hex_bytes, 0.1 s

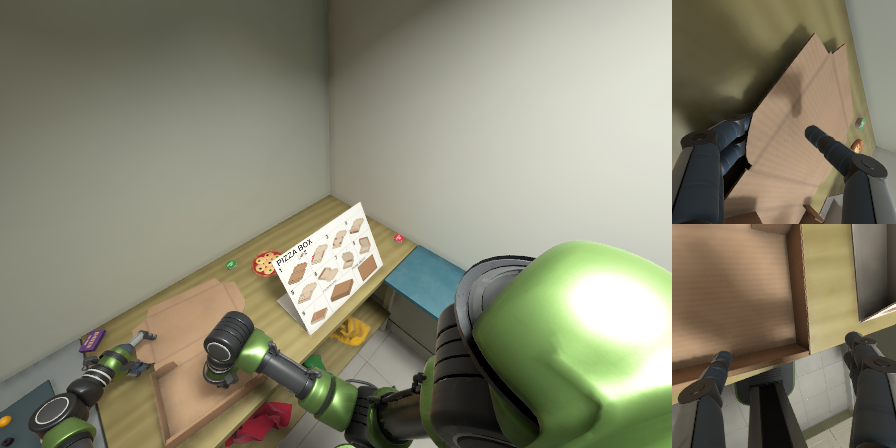R -243 739 244, 13 95 27, 77 -27 58, 125, tips 0 -68 148, 12 74 147, -12 74 147. L -581 800 315, 2 77 63, 16 -63 76, 46, tips 0 32 145, 12 -31 146, -12 -31 147. Base. Head -33 41. Camera 1699, 0 66 75, 100 0 0

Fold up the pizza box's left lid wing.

8797378AB8969498300008008008008008008008008008007FD8037F5800800800A2F800800800800800800800800800800800800800800
